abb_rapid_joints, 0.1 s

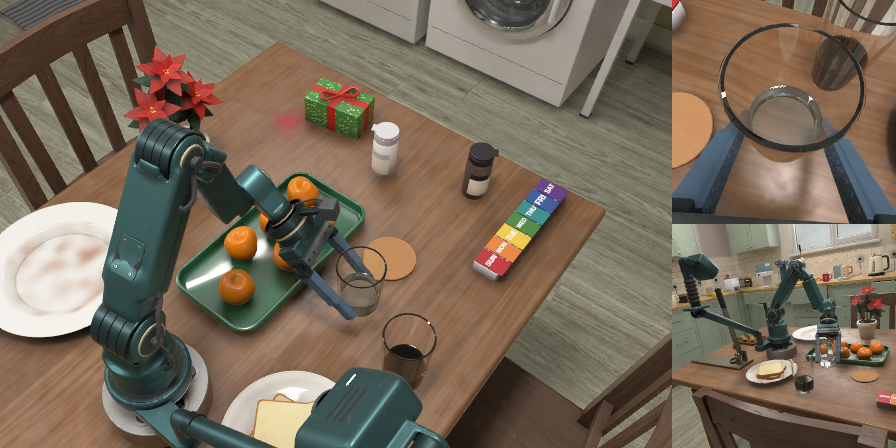R joints -8 29 133 -78 46 -26, 289 -132 62, 17 -68 -71, -97 -24 0, 63. Camera -170 -455 917, 49 39 -78, 63 -78 0
MoveAbsJ [-8.0,29.3,132.6,-77.5,45.7,-25.9], vmax, fine, tool0;
g_MoveTo 63.0;

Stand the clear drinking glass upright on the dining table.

MoveAbsJ [0.9,33.2,124.5,-86.2,42.1,-32.2], vmax, fine, tool0;
g_MoveTo 52.9;
